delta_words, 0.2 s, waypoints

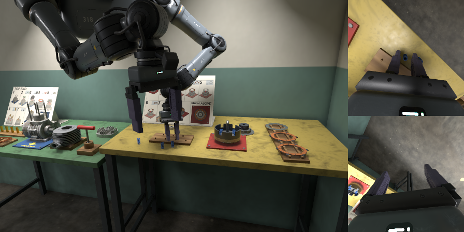R -42 156 480, 4 100 -1, -79 3 -62, 94. L -20 382 919, 5 98 -20, -97 0 -25, 30. Base. Camera 431, -1 29 96, 100 4 0

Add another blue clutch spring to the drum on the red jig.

R right 0 L down 17 tipaway 0
